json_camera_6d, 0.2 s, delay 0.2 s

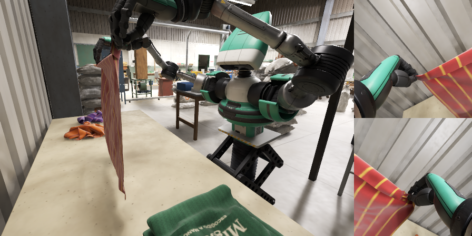R -314 -230 701, -50 87 -5, -69 -43 -58, 0, tips 16 39 125, 21 52 126, 4 48 126, -13 47 121, -28 49 109. L -122 -157 359, -52 86 0, 74 44 51, 0, tips 14 -44 124, 22 -52 126, 4 -43 124, -13 -47 122, -28 -49 109. Base. Camera 1268, 1 -96 -29
{"right": {"position": [-0.314, -0.230, 0.701], "rotation": [0.523, 0.256, -0.813, -0.691, -0.431, -0.580], "gripper": 0.000, "thumb": [0.016, 0.039, 0.125], "index": [0.021, 0.052, 0.126], "middle": [0.004, 0.048, 0.126], "ring": [-0.013, 0.047, 0.121], "little": [-0.028, 0.049, 0.109]}, "left": {"position": [-0.122, -0.157, 0.359], "rotation": [-0.440, -0.264, 0.858, 0.735, 0.443, 0.513], "gripper": 0.000, "thumb": [0.014, -0.044, 0.124], "index": [0.022, -0.052, 0.126], "middle": [0.004, -0.043, 0.124], "ring": [-0.013, -0.047, 0.122], "little": [-0.028, -0.049, 0.109]}, "base": [0.000, 0.000, 0.000]}

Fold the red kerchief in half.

{"right": {"position": [-0.315, -0.231, 0.701], "rotation": [0.522, 0.257, -0.814, -0.687, -0.438, -0.579], "gripper": 0.000, "thumb": [0.020, 0.079, 0.103], "index": [0.019, 0.031, 0.115], "middle": [0.005, 0.035, 0.119], "ring": [-0.013, 0.047, 0.121], "little": [-0.028, 0.049, 0.109]}, "left": {"position": [-0.124, -0.156, 0.358], "rotation": [-0.439, -0.265, 0.858, 0.731, 0.450, 0.513], "gripper": 0.000, "thumb": [0.020, -0.080, 0.103], "index": [0.019, -0.028, 0.114], "middle": [0.006, -0.036, 0.120], "ring": [-0.013, -0.047, 0.122], "little": [-0.028, -0.049, 0.109]}, "base": [0.000, 0.000, 0.000]}
